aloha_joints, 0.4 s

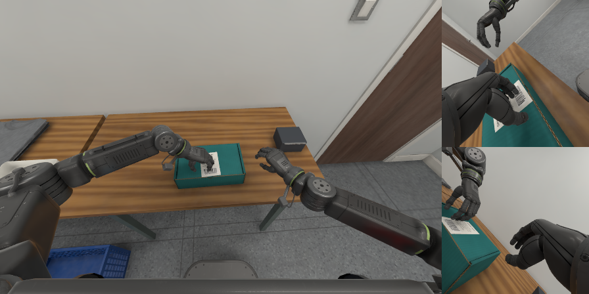R joints 13 65 -48 130 151 23 -97, 458 -142 168, 56 36 -74, 63 40 67, 19, tips 12 23 104, 18 55 105, 3 55 105, -10 55 102, -23 57 92. L joints 59 44 -76 104 86 -54 -34, 460 75 109, 1 0 -100, -11 99 0, 40, tips 13 -13 105, 17 -66 105, 3 -65 105, -11 -67 102, -23 -68 92. Torso joints 773. Base. Head 0 50. Camera 131 -1 638, 64 0 -77, 0 -100 0
[1.022, 0.769, -1.325, 1.807, 1.493, -0.945, -0.585, 0.49, 0.013, -0.013, 0.105, 0.017, -0.066, 0.105, 0.003, -0.065, 0.105, -0.011, -0.067, 0.102, -0.023, -0.068, 0.092, 0.224, 1.131, -0.835, 2.263, 2.629, 0.404, -1.699, 0.24, 0.012, 0.023, 0.104, 0.018, 0.055, 0.105, 0.003, 0.055, 0.105, -0.010, 0.055, 0.102, -0.023, 0.057, 0.092, 0.773, 0.000, 0.000, 0.000, 0.001, 0.874]

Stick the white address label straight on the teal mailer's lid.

[1.051, 1.095, -1.259, 2.021, 1.470, -0.859, -0.466, 0.50, 0.013, -0.013, 0.105, 0.017, -0.065, 0.105, 0.003, -0.065, 0.106, -0.011, -0.066, 0.102, -0.023, -0.068, 0.092, 0.223, 1.131, -0.835, 2.263, 2.629, 0.404, -1.699, 0.24, 0.012, 0.023, 0.104, 0.018, 0.055, 0.105, 0.003, 0.055, 0.105, -0.010, 0.055, 0.102, -0.023, 0.057, 0.092, 0.773, 0.000, 0.000, 0.000, 0.001, 0.873]
